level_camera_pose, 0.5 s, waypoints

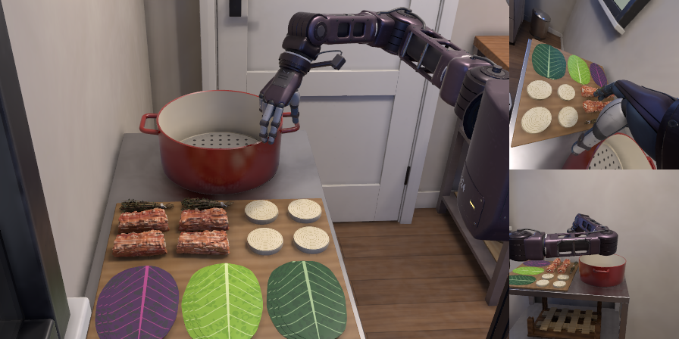R 66 564 1015, 0 100 0, -58 0 -81, 81, tips 13 -11 103, 20 89 104, 5 90 105, -8 34 55, -18 33 50. Base. Camera 763, 1 55 84, 100 -2 0
R517641504500600500442500419081t500500500i500500500m500500500r500500500l500500500 B500500500

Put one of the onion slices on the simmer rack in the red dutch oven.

R530679496501600500456501410081l501500501
